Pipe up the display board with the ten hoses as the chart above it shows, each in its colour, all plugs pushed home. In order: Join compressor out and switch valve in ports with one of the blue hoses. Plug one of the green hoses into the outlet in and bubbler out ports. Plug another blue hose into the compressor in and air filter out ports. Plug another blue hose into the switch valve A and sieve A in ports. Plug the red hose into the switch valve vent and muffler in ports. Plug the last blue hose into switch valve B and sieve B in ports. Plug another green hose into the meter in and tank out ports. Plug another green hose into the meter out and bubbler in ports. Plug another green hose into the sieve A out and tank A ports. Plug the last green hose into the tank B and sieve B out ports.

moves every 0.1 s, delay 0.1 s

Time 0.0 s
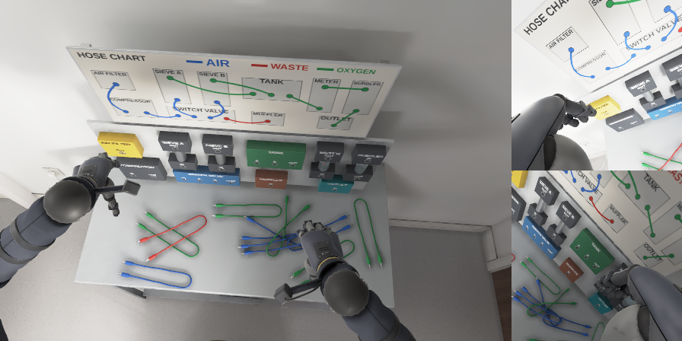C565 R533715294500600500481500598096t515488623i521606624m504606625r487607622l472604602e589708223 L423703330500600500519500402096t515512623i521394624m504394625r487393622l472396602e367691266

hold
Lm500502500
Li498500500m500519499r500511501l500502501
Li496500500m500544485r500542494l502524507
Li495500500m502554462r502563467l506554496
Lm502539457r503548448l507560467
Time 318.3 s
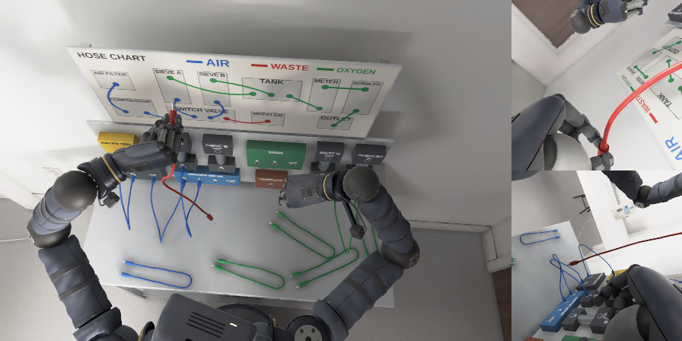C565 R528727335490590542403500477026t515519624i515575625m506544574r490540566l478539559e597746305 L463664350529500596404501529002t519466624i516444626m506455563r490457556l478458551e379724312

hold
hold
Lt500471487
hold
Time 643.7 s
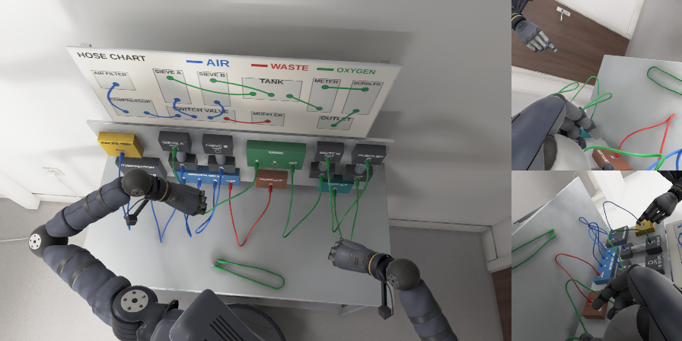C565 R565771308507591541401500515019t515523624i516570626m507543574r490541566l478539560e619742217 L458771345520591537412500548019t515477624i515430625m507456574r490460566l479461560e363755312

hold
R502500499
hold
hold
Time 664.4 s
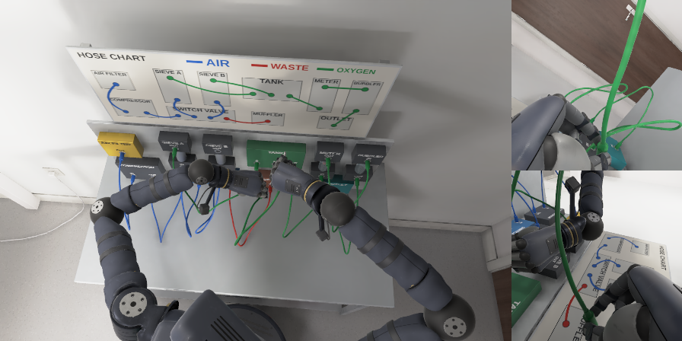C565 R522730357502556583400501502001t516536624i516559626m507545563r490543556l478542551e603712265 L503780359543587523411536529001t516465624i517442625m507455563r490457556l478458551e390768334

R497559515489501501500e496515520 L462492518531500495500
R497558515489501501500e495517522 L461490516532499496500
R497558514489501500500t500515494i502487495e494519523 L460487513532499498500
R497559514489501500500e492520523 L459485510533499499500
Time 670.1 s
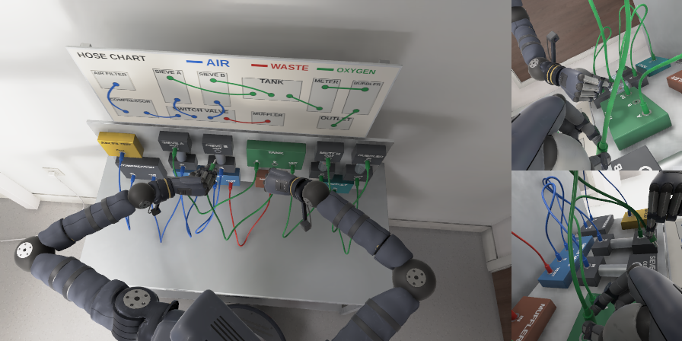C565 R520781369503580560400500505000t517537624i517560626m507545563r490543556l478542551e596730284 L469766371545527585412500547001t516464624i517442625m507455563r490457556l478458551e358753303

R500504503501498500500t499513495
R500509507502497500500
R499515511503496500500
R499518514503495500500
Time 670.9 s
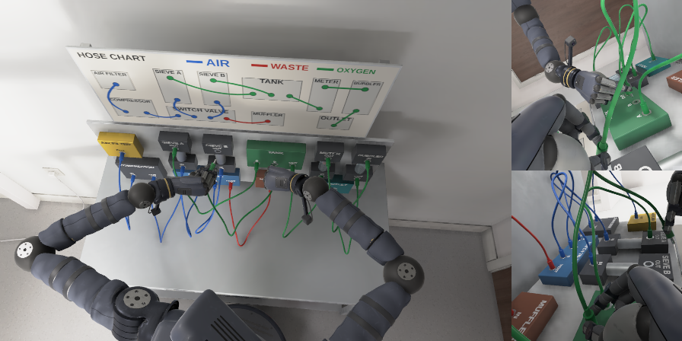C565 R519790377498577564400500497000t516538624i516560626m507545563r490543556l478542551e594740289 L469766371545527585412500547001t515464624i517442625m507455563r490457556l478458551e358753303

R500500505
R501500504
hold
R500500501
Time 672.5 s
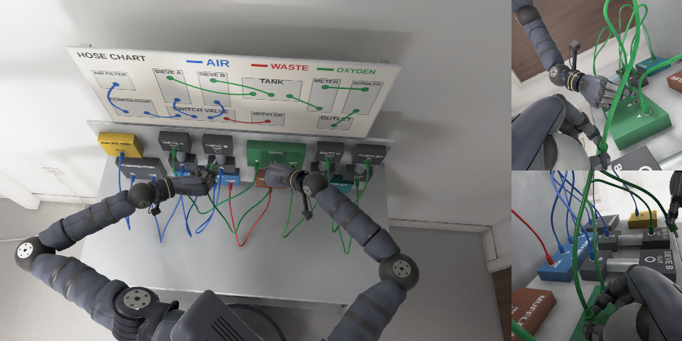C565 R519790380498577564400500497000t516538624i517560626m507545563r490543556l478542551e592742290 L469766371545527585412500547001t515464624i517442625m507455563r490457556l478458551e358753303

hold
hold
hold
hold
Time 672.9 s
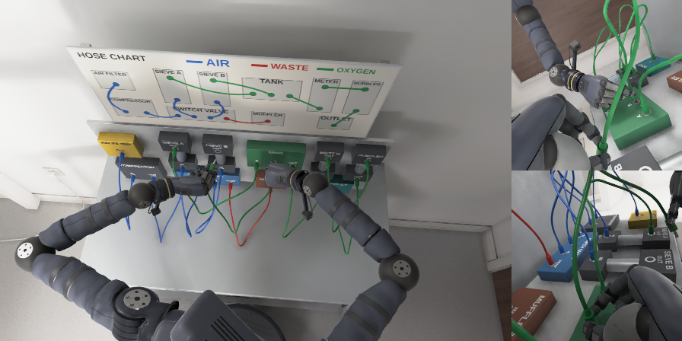C565 R519790380498577564400500497000t516538624i517560626m507545563r490543556l478542551e592742290 L469766371545527585412500547001t515464624i517442625m507455563r490457556l478458551e358753303

hold
hold
hold
hold
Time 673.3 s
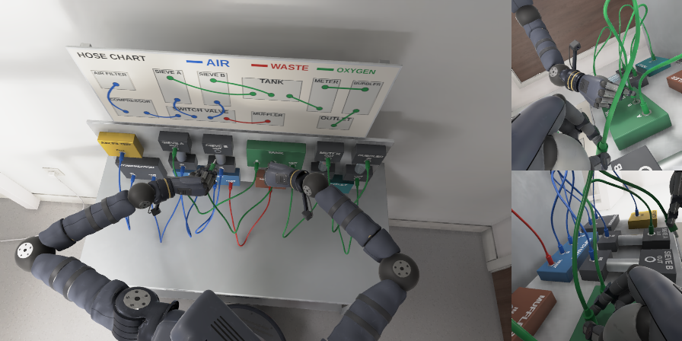C565 R519790380498577564400500497000t516538624i517560626m507545563r490543556l478542551e592742290 L469766371545527585412500547001t515464624i517442625m507455563r490457556l478458551e358753303

hold
hold
hold
hold
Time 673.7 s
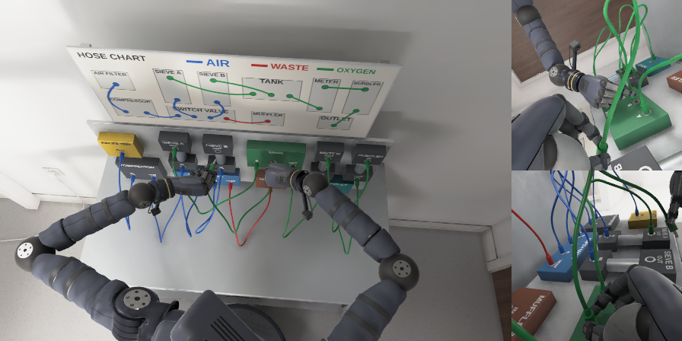C565 R519790380498577564400500497000t516538624i517560626m507545563r490543556l478542551e592742290 L469766371545527585412500547001t515464624i517442625m507455563r490457556l478458551e358753303

hold
hold
hold
Lt505473488
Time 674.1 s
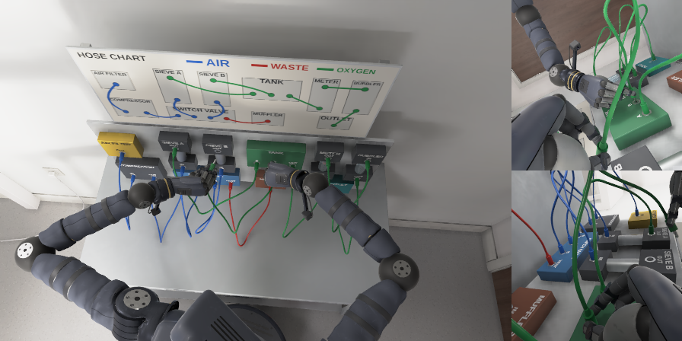C565 R519790380498577564400500497000t516538624i517560626m507545563r490543556l478542551e592742290 L469766371545527585412500547001t515464624i517442625m507455563r490457556l478458551e358753303

hold
hold
R501500500
R501501500
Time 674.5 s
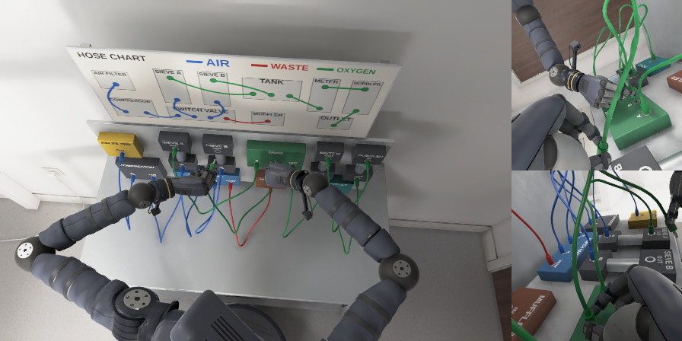C565 R519790380498577564400500497000t516538624i517560626m507545563r490543556l478542551e592742290 L469766371545527585412500547001t517464624i517442625m507455563r490457556l478458551e358753303

R501501500
hold
R501500501
R500500503
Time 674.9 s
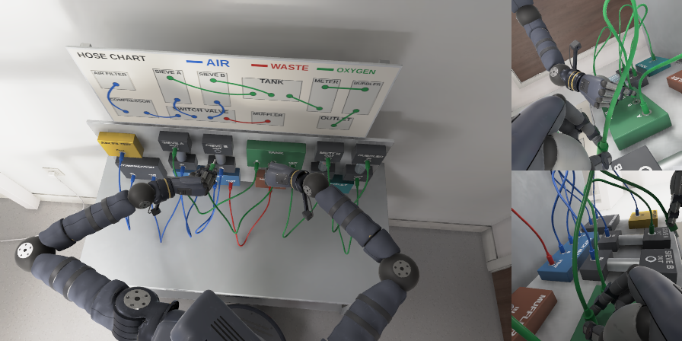C565 R519791380498577564400500497000t516538624i517560626m507545563r490543556l478542551e592742290 L469766371545527585412500547001t517464624i517442625m507455563r490457556l478458551e358753303

R500500504
R500499503
hold
R500500501
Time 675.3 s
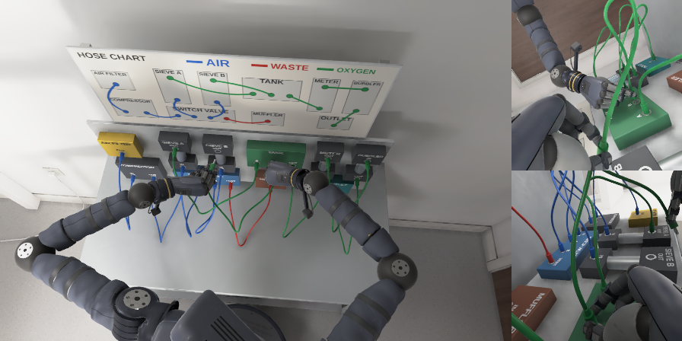C565 R519791381498577564400500497000t516538624i517560626m507545563r490543556l478542551e591743291 L469766371545527585412500547001t517464624i517442625m507455563r490457556l478458551e358753303

hold
hold
Lt502473488
hold
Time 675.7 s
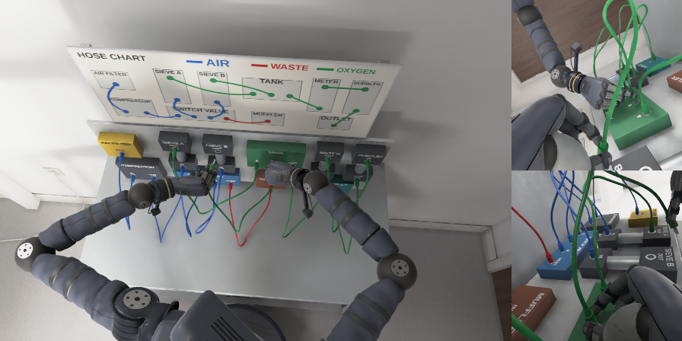C565 R519791381498577564400500497000t516538624i517560626m507545563r490543556l478542551e591743291 L469766371545527585412500547001t517464624i517442625m507455563r490457556l478458551e358753303

hold
hold
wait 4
R500499500499501500500
R500499501499503500500
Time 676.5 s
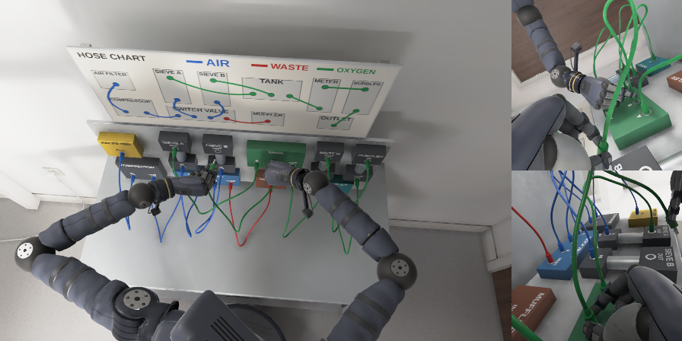C565 R519791381498577564400500497000t516538624i517560626m507545563r490543556l478542551e591743291 L469766371545527585412500547001t517464624i517442625m507455563r490457556l478458551e358753303

R500500504
R502500508
R503501510t501515494i502481493 Lt501473488i505530484
R503501510t501518493i503478492
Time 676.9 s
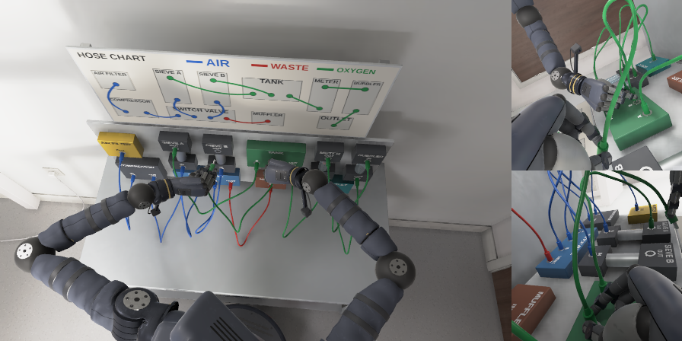C565 R519790383500577563400500499000t517538623i516560626m507545563r490543556l478542551e590743292 L469765370545527585412500547001t517464624i517442625m507455563r490457556l478458551e358753303

R504501511t501521491i503475490
R505501514t500523490i503472488
R504502514501501500500t500526488i501469485
R504502514i500467484
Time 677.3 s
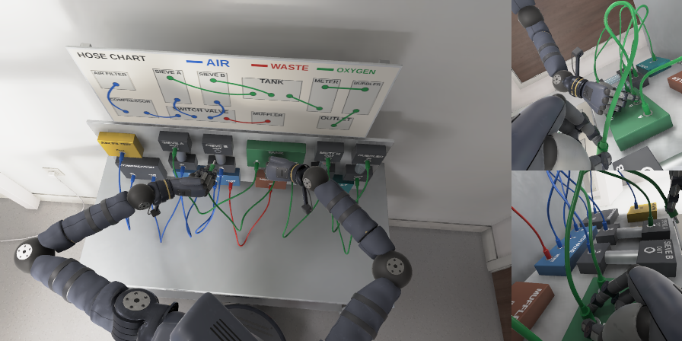C565 R520790385499578563400500499000t519540623i518561626m507545563r490543556l478542551e588744294 L469765370545527585412500547001t517464624i517442625m507455563r490457556l478458551e358753303

Ri504467483
R504504509t497523489
R502504502t497524488i506469484
R500504496499500500500e503492497
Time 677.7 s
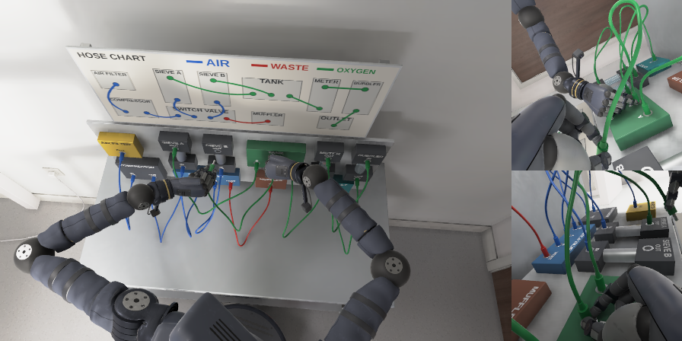C565 R519790385500577564400500499000t519541622i516558625m507545563r490543556l478542551e589744293 L468765370545527585412500547001t516464624i517442625m507455563r490457556l478458551e358753303

R500504495t501523489i506471486e503494497
R500506494t502518491i505475487e501499500
Rt502520491e502502498
Rt500501500i501496498m499498511r500497509l501497508
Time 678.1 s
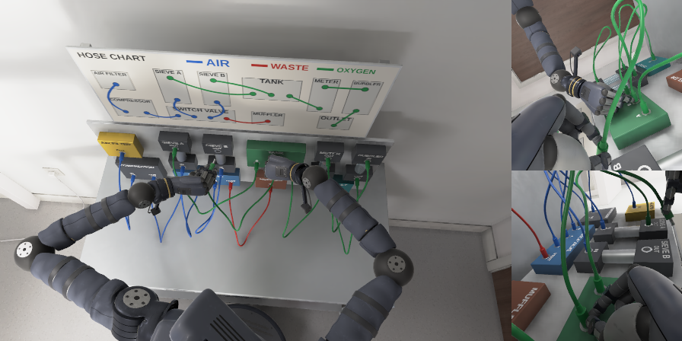C565 R519789385499577564400500499000t516544621i517553624m507545563r490543556l478542551e589742293 L468766371545527585412500547001t516464624i517442625m507455563r490457556l478458551e358753303

Rt502512495i503485493m500498508r500498507l501498506
Rt500500501i500497499m500500508r500499507l500499506
Rt500501501i500496499m500501502r500500502l500500501
Rm500501500r500499500
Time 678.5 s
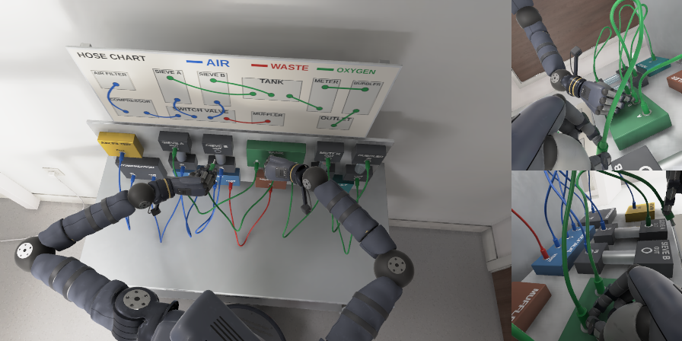C565 R519789384499577564400500499000t515544622i516555624m507544572r490541564l478539558e589742293 L469766371545527585412500547001t516464624i517442625m507455563r490457556l478458551e358753303

Rt501502499i501494498m500500498r500500498l501500499
Rt501504498i501492497m500500498l500501498
Rt501504499m500500498r500501498
Rt501505499i501491497
Rt502506498i502490497
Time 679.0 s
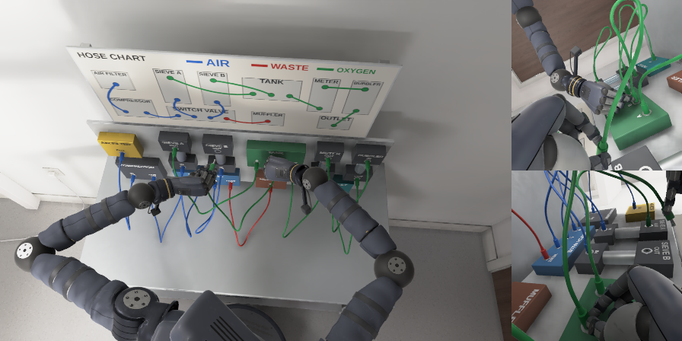C565 R519789384499577564400500499000t515544623i516555625m506544570r490541562l478540556e590742293 L469766371545527585412500547001t516464624i517442625m507455563r490457556l478458551e358753303

Rt502507497i502489496m500500499r500500499l501500499
Rt502508497i502488495m500500498
Rt501509497i502487495
Rt501503498i501493497m500499500r500500501l500500501
Rt501492501i500504500m500499503r500500502l500500502
Rt501483502i499512501m500500505r500501503
Rt501482502i499514501m500500505r500500502l500500502
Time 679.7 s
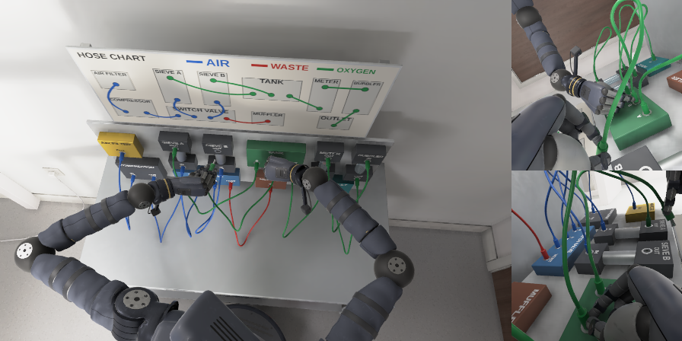C565 R519789384499577564400500499000t515543622i516555624m507543569r490541562l479540556e590742293 L469766371545527585412500547001t516464624i517442625m507455563r490457556l478458551e358753303

Rt500487501i499512500m500500502r500500502
Rt499495500i499504500m500500501l500500502
Rr500500502
Rt500501500i500498500r500499501l500499501
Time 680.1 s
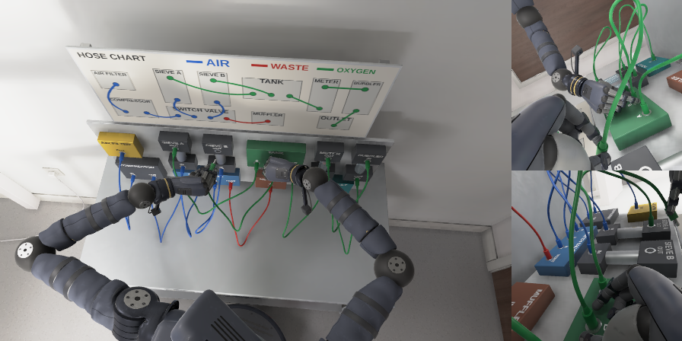C565 R519791384499578563400500499017t515525624i515570625m507544574r490541565l478540559e590742293 L469766371545527585412500547001t516464624i517442625m507455563r490457556l478458551e358753303

Rr500499501
hold
R500501499501501500500
R500501498503501500500
R500502497505502499500
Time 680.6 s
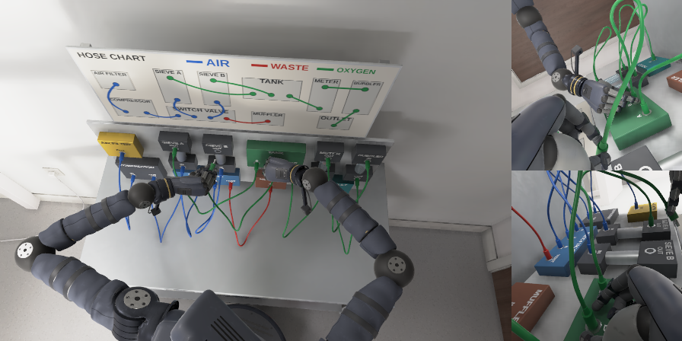C565 R519791384500577564400500500015t515526624i515568625m507544574r490540566l478539559e590742292 L469766371545527585412500547001t515464624i517442625m507455563r490457556l478458551e358753303

R499504496507503499500
R499505496509504500500
R499504496509504500500
R499503496507503500500
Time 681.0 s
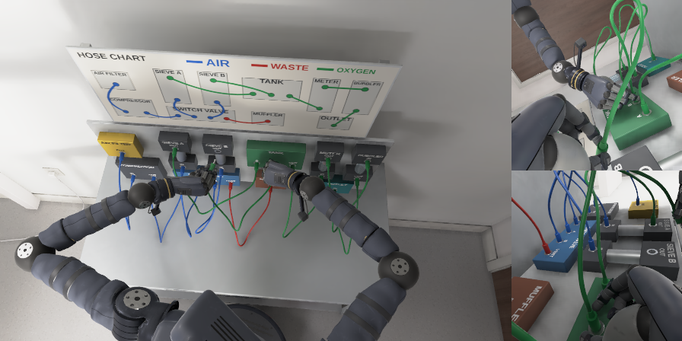C565 R519792383503571571400501504015t515526624i515568625m507544574r490540566l478539559e591739291 L469766371545527585412500547001t515464624i517442625m507455563r490457556l478458551e358753303

R499502497504501500500
R499502499502500500500
R500501500 Lt504474489
hold
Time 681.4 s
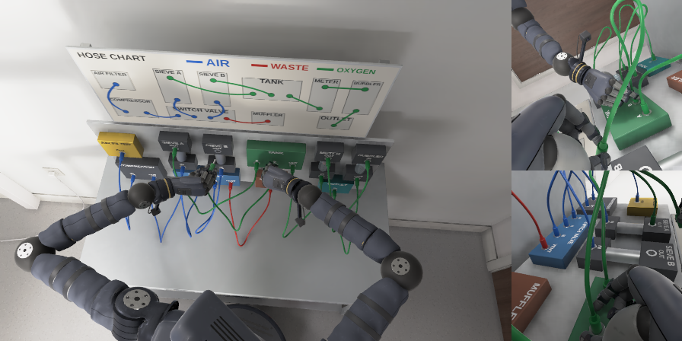C565 R519793382505565576400500506015t515526624i515568625m507544574r490540566l478539559e591734290 L469766371545527585412500547001t515464624i517442625m507455563r490457556l478458551e358753303

hold
hold
hold
hold
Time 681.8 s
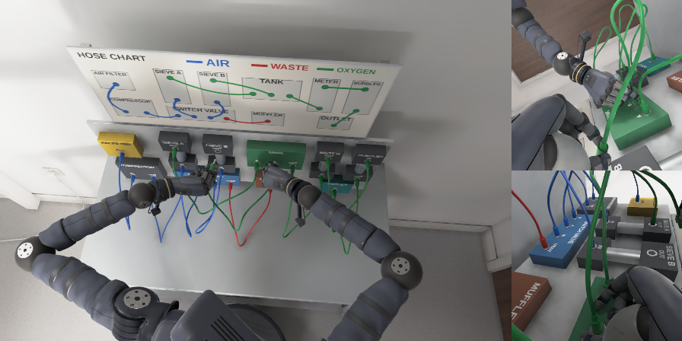C565 R519793382505565576400500506015t515526624i515568625m507544574r490540566l478539559e591734290 L469766371545527585412500547001t516465624i517443625m507455563r490457556l478458551e358753303

hold
hold
hold
hold
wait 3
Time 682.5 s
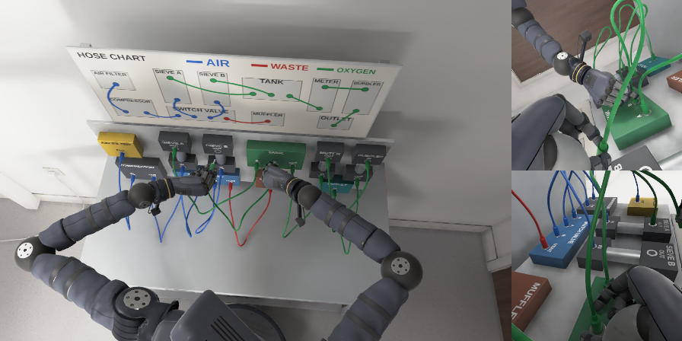C565 R519793382505565576400500506015t515526624i515568625m507544574r490540566l478539559e591734290 L469766371545527585412500547001t516465624i517443625m507455563r490457556l478458551e358753303

hold
hold
hold
hold
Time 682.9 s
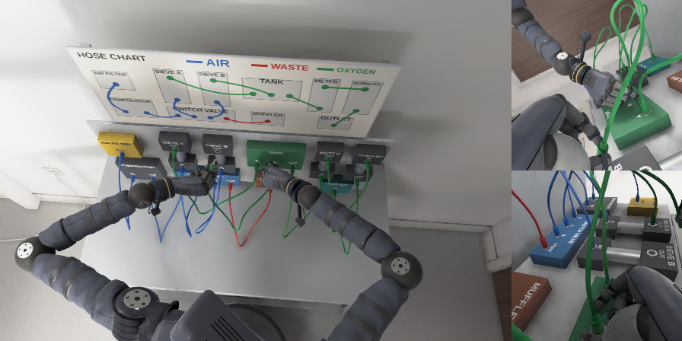C565 R519793382505565576400500506015t515526624i515568625m507544574r490540566l478539559e591734290 L469766371545527585412500547001t516465624i517443625m507455563r490457556l478458551e358753303

hold
hold
hold
R500498500502501499500t500504500i500495500
R499497501504502499500e500498500
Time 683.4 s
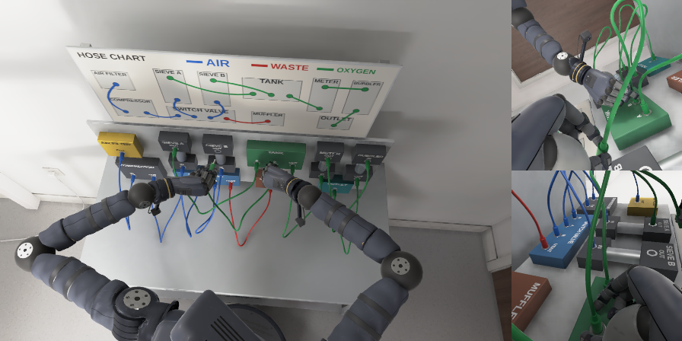C565 R519793382505565576400500506015t515526624i515568625m507544574r490540566l478539559e591734290 L469766371545527585412500547001t516465624i517443625m507455563r490457556l478458551e358753303

R499497501504502500500t500504500i500495500
Rt500504500i500495500
R500500500500500500500i501495500
Rt500504500i501495500
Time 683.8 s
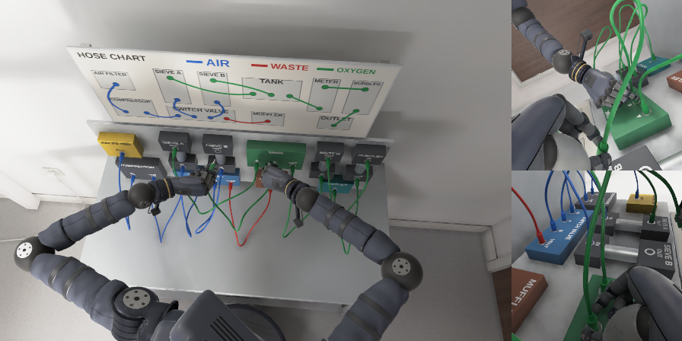C565 R519792382507562578400500509006t515531624i515561626m507544574r490540566l478539559e592735290 L469766371545527585412500547001t516465624i517443625m507455563r490457556l478458551e358753303

R500500500t500504500i500499500
Rt500504500
Rt500505499i501492498
Rt501516494i503480493m500500498r500500498l501500498
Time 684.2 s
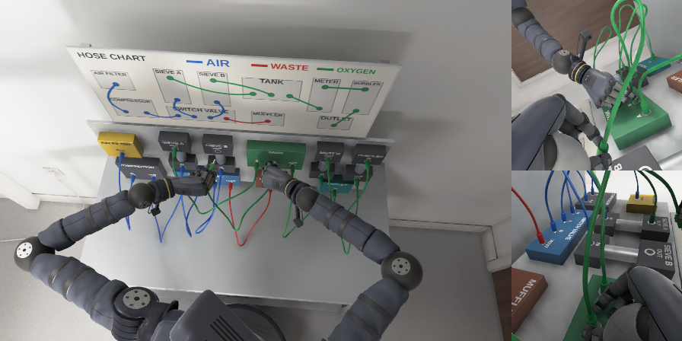C565 R519792382507562578400501508003t515534625i516560626m507544574r490540566l478539559e592735290 L469766371545527585412500547001t516465624i517443625m507455563r490457556l478458551e358753303

Rt503526488i506471486m500500497r500500497
Rt504528487i506470485m500500497r500500497l501501497
Rt504529487i506470485m500500497r500500497
Rm500500497r500500497l500500498
Rm500500497r500500497l500500498
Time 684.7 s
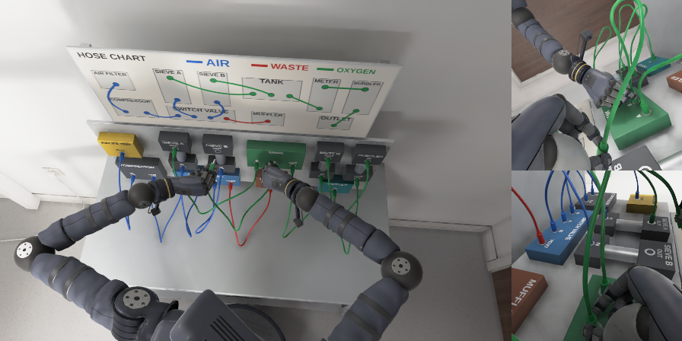C565 R519792382507562578400501508000t515535624i516558625m507544570r490540562l479540556e592735290 L469766371545527585412500547001t516465624i517443625m507455563r490457556l478458551e358753302

Rm500500497r500500497l500500498
hold
Rm500500497r500501497l500501498
hold
Rm500500497l500501498
Rm500501498r499501499
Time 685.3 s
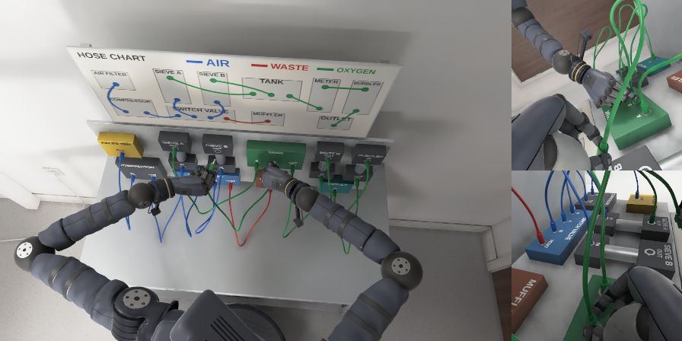C565 R518792382507562578400501508000t515535624i516558625m507544565r491541557l479541552e592735290 L469766371545527585412500547001t516465624i517443625m507455563r490457556l478458551e358753303

hold
hold
Rr500502499
hold
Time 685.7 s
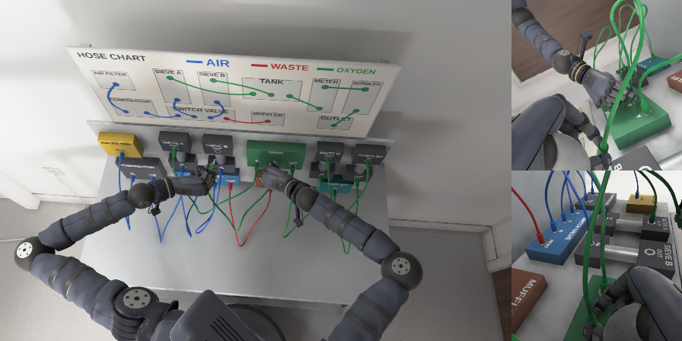C565 R519792382507562578400501508001t515535624i516558625m507545563r490542556l478541551e592735290 L469766371545527585412500547001t516465624i517443625m507455563r490457556l478458551e358753303

hold
hold
hold
hold
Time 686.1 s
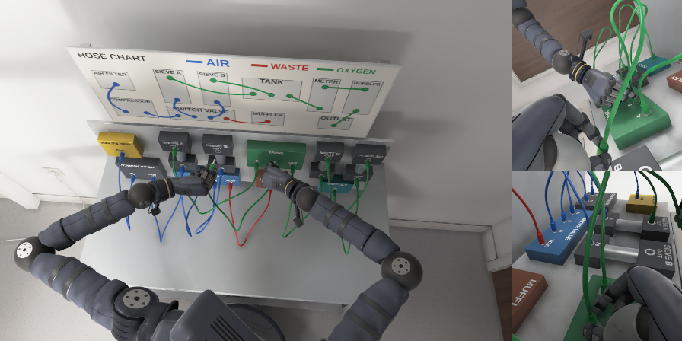C565 R519792382507562578400501508001t515535624i516558625m507545563r490543556l478541551e592735290 L469766371545527585412500547001t516465624i517443625m507455563r490457556l478458551e358753303

R501499499498499500500
R502499501497499500500
R503499507e494495504
R505500512e497506504
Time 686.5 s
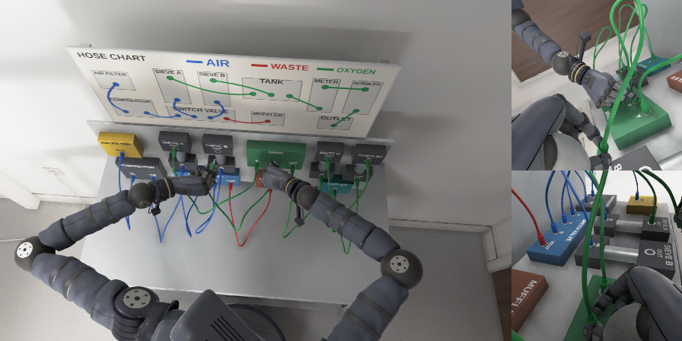C565 R519792383506564577400501507001t515536624i516558625m507545563r490543556l478541551e589731291 L469766371545527585412500547001t516465624i517443625m507455563r490457556l478458551e358753303

R506501512
R504501509
R502501504e502502499
R500500499e505505497
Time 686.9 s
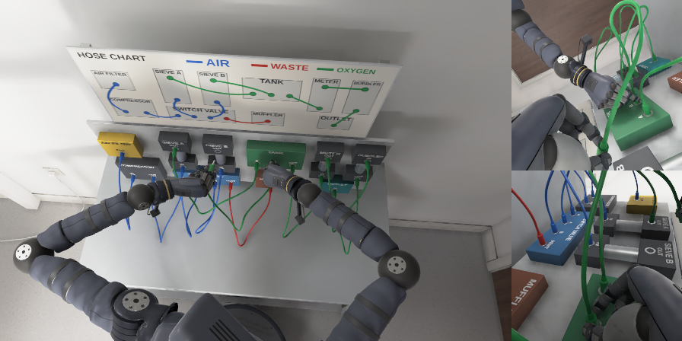C565 R519792383506564576400501507001t516536624i516558625m507545563r490543556l478541551e589732291 L468765370545527585412500547001t516465624i517443625m507455563r490457556l478458551e358753302

R500500497e505506497
R500500497
hold
hold
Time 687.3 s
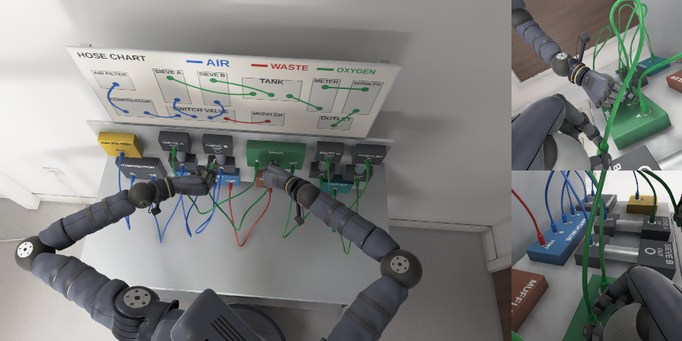C565 R519792383506564577400501507001t515536624i516558626m507545563r490543556l478541551e591733290 L469766371545527585412500547001t516465624i517443625m507455563r490457556l478458551e358753303

R500499498
hold
hold
hold
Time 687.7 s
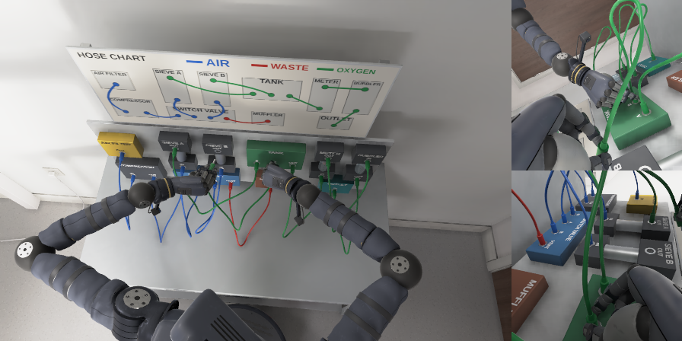C565 R519792383506564577400501508001t515536624i516558626m507545563r490543556l478541551e591733290 L469766371545527585412500547001t516465624i517443625m507455563r490457556l478458551e358753303

hold
hold
hold
hold
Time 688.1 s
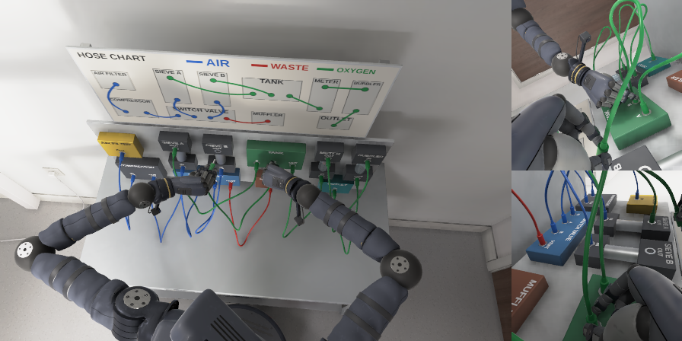C565 R519792383506564577400501508001t515536624i516558626m507545563r490543556l478541551e591733290 L469766371545527585412500547001t516465624i517443625m507455563r490457556l478458551e358753303

hold
hold
hold
hold
hold
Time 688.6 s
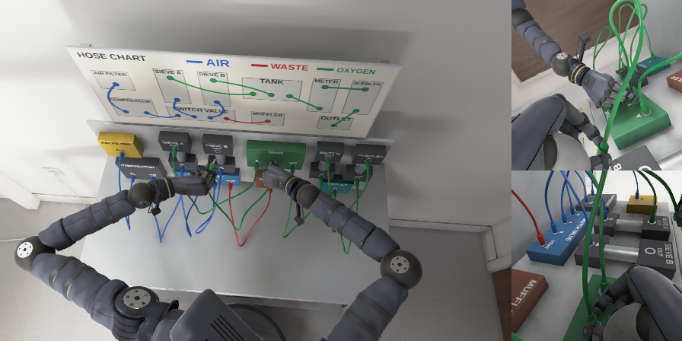C565 R519792383506564577400501508001t515536624i516558626m507545563r490543556l478541551e591733290 L469766371545527585412500547001t516465624i517443625m507455563r490457556l478458551e358753303

hold
hold
hold
hold
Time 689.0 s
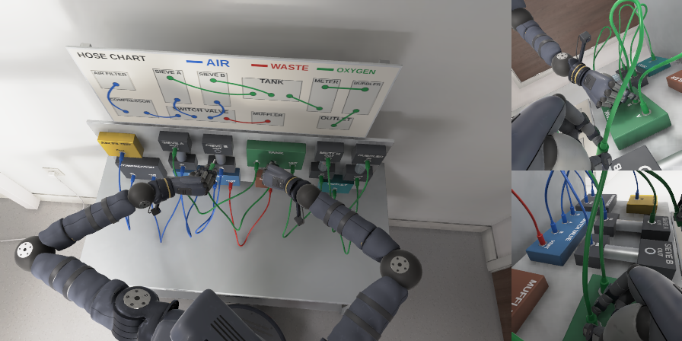C565 R519792383506564577400501508001t515536624i516558626m507545563r490543556l478541551e591733290 L469766371545527585412500547001t516465624i517443625m507455563r490457556l478458551e358753303

hold
hold
hold
hold
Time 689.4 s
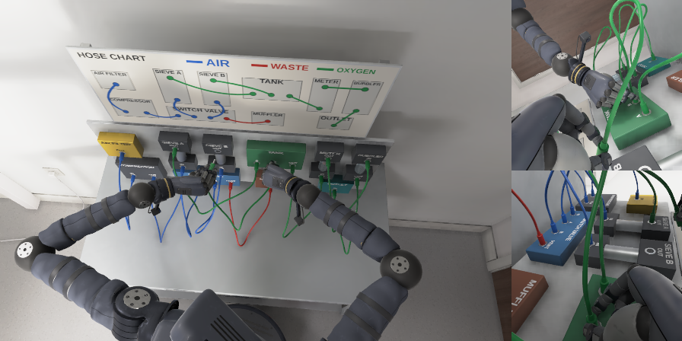C565 R519792383506564577400501508001t515536624i516558626m507545563r490543556l478541551e591733290 L469766371545527585412500547001t516465624i517443625m507455563r490457556l478458551e358753303

hold
hold
hold
hold
hold
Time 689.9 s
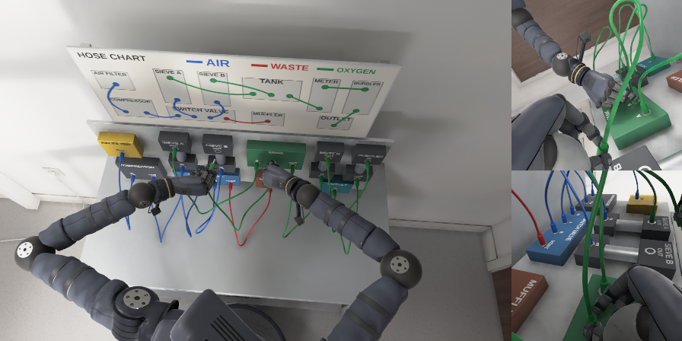C565 R519792383506564577400501508001t515536624i516558626m507545563r490543556l478541551e591733290 L469766371545527585412500547001t516465624i517443625m507455563r490457556l478458551e358753303

hold
hold
hold
hold
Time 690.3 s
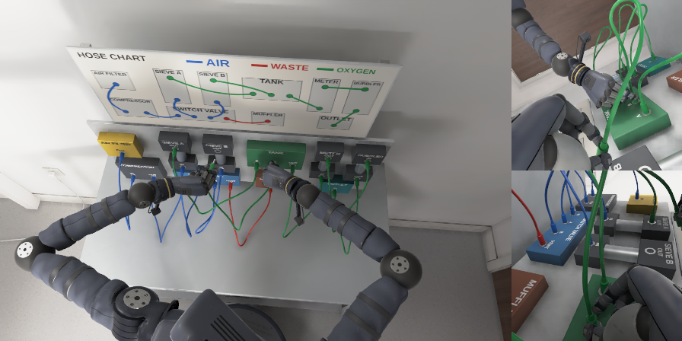C565 R519792383506564577400501508001t515536624i516558626m507545563r490543556l478541551e591733290 L469766371545527585412500547001t516465624i517443625m507455563r490457556l478458551e358753303

hold
Rt503521492i504478490
Rt501506498i501493498
Rt500499500i500501500
